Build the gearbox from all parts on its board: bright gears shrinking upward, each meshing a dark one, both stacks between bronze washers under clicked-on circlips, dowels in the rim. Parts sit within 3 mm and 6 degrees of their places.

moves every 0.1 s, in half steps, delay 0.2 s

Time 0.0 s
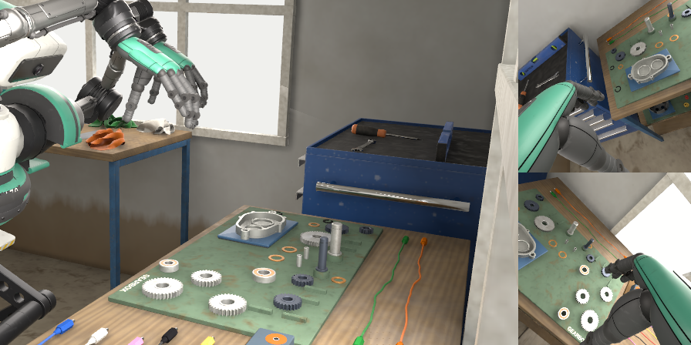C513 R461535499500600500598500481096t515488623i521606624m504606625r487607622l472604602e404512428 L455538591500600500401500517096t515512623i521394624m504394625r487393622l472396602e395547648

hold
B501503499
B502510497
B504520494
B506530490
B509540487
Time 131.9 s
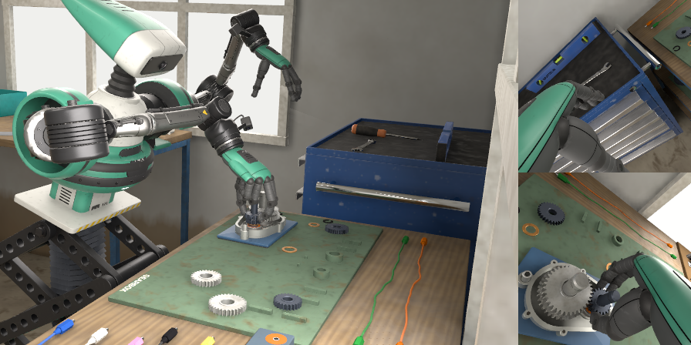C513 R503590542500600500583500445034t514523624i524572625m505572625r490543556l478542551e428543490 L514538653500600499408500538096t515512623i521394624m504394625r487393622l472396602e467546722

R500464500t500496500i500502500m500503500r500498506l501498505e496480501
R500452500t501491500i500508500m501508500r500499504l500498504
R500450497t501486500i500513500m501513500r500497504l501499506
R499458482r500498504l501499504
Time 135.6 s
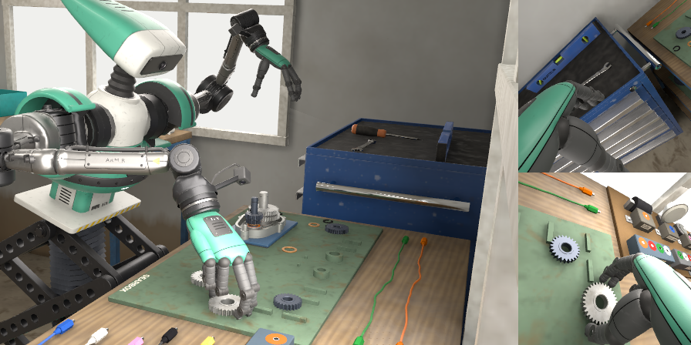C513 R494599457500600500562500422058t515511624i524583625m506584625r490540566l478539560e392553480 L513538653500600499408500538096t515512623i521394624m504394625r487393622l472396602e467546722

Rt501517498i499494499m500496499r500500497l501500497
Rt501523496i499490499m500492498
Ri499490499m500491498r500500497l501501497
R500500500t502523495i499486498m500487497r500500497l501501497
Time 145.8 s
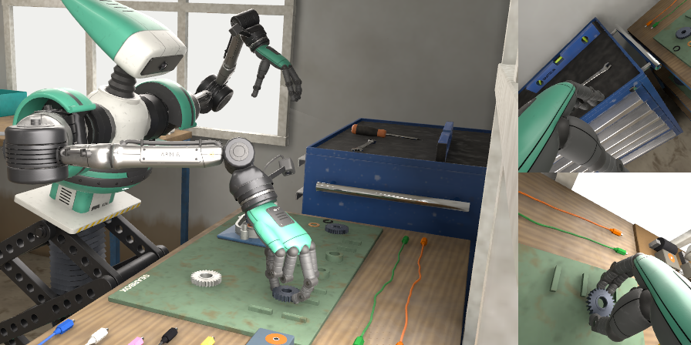C513 R517595464500600501573501432034t515522624i524570625m506572625r490540559l479539554e413550483 L514538653500600500408500538096t515512623i521394624m504394625r487393622l472396602e467546722

R483460597500498500500r500501499l500501499
R481462604500496500500e496480501
R482464609e503480503
R482468611501496501500r499501499l500501499e511478506
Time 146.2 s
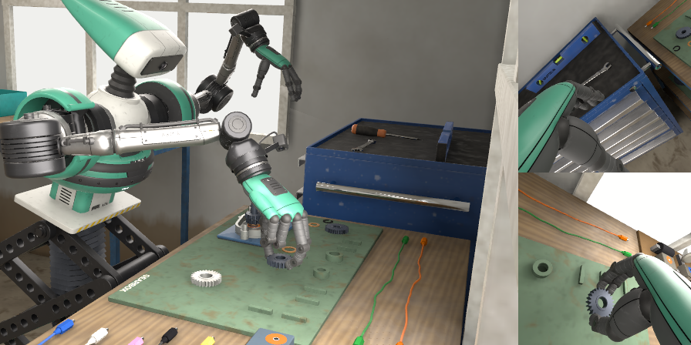C513 R514587480500600500574500433034t515522624i524570625m506572625r490541557l479540552e412548483 L514538653500600500408500538096t515512623i521394624m504394625r487393622l472396602e467546722

R480472611501496501500
R482468611500494500500
R482470611
R481470610501496501500
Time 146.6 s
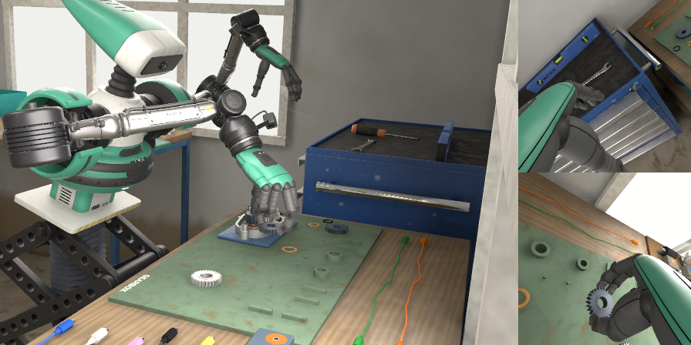C513 R511581503500600500576500435034t515522624i524570625m506572625r490542556l478541551e413544484 L514538653500600500408500538096t515512623i521394624m504394625r487393622l472396602e467546722

R483468606501496501500e538472519
R483470597e539468523
R486472583500498500500e536472523
R490478562e529480519
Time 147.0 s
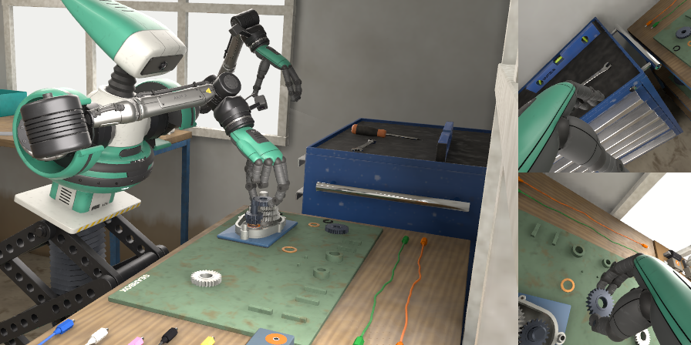C513 R507575525500600500578500437034t515522624i524570625m506572625r490542556l478542551e420540487 L514538653500600500408500538096t515512623i521394624m504394625r487393622l472396602e467546722

R494486539
R495494518
hold
hold
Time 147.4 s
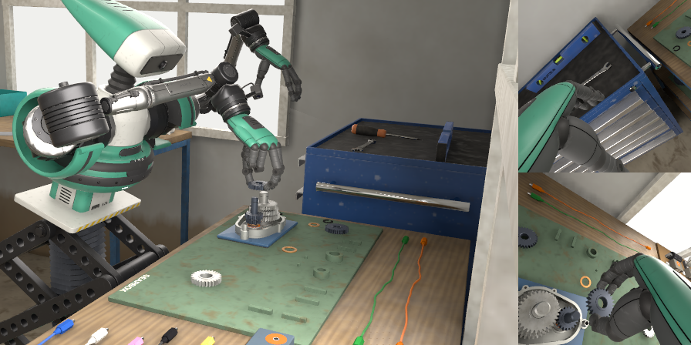C513 R505571536500600500578500438034t515522624i524570625m506572625r490542556l478542551e426535491 L514538653500600499408500538096t515512623i521394624m504394625r487393622l472396602e467546722

R497504514
R491512528
R491524531
R493532521t500518496m500490497r500501500
R496530510
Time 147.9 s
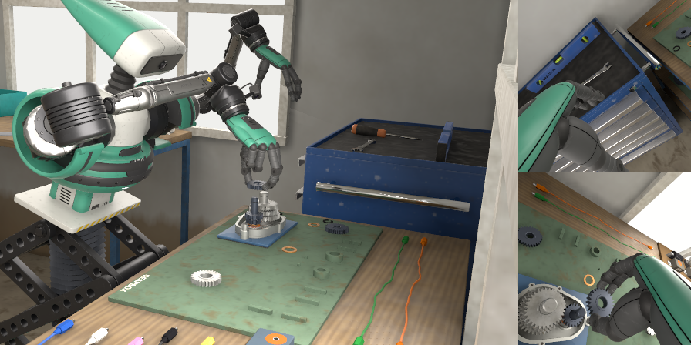C513 R505572539500600500578500438034t514522624i524570625m506572625r490542556l478542551e428535492 L514538653500600500408500538096t515512623i521394624m504394625r487393622l472396602e467546722

R499524504
R500516500
R500516500
R500522500
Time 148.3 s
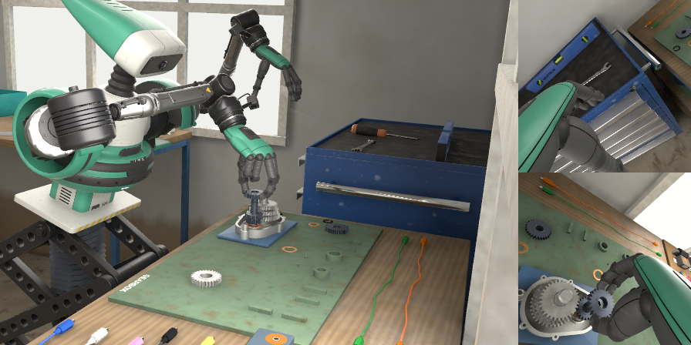C513 R504578542500600500578500438034t513522624i524570625m506572625r490543556l478542551e429537492 L514538653500600500408500538096t515512623i521394624m504394625r487393622l472396602e467546722

R500528500
R499530499e499504499
R497528500t501514498i499494499m500492498e499502499
R499518501t500505499i500498499m500497499e501506499
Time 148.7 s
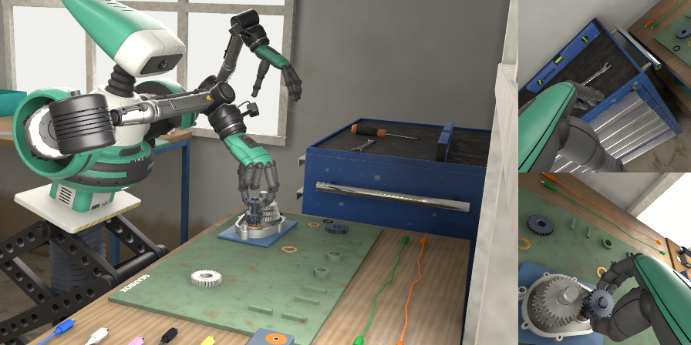C513 R504583542500600500578500438034t513522624i524570625m506572625r490543556l478542551e430539491 L514538653500600499408500538096t515512623i521394624m504394625r487393622l472396602e467546722

R500510500t500499500i500501500m500501500e501506499
Ri500502500m500502500
Rt500499500i500502500m500502500
Rt500499500i500503500m500503500
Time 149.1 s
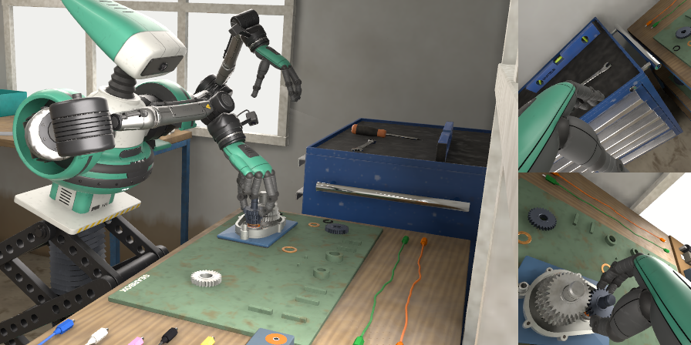C513 R504587542500600500578500438036t513520624i524570625m506572625r490543556l478542551e430540491 L514538653500600499408500538096t515512623i521394624m504394625r487393622l472396602e467546722

Rt500496500i500505500m500504500r500499501l500499501
Rt501497500r500500503
Rr500499504l501498505
R499492501t501497500i500504500m500503500r500497504l501499504
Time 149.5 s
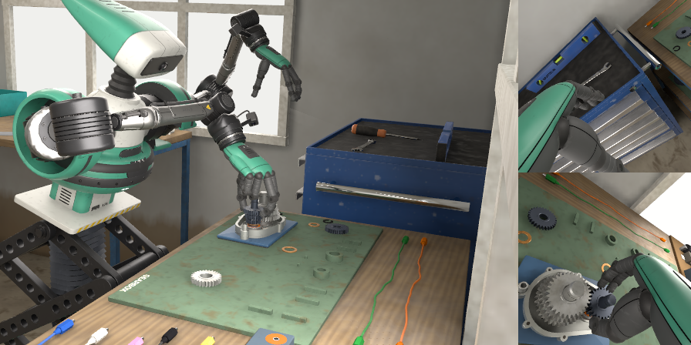C513 R504587542500600500578500438042t513518624i524574625m506576625r490543556l478541551e430540491 L514538653500600499408500538096t515512623i521394624m504394625r487393622l472396602e467546722

R499478501t501495500i500506500m500506500r500498504
R499466496t501495500r500498504l500500502
R496462484r500500502
R489468469r500500502l500500502
